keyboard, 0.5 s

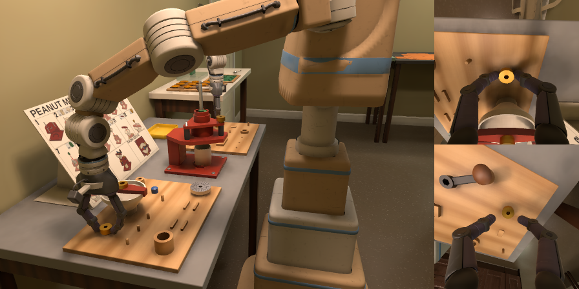R -10 412 1380, -1 100 0, -12 0 99, 39, tips 0 -28 146, 0 28 147. L -265 447 629, 0 100 1, -98 0 19, 24, tips 0 21 146, 0 -20 147. Base. Camera 478, -1 37 93, 100 2 0

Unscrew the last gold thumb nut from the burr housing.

L> z14 thumb 0 7 0 index 0 -7 0
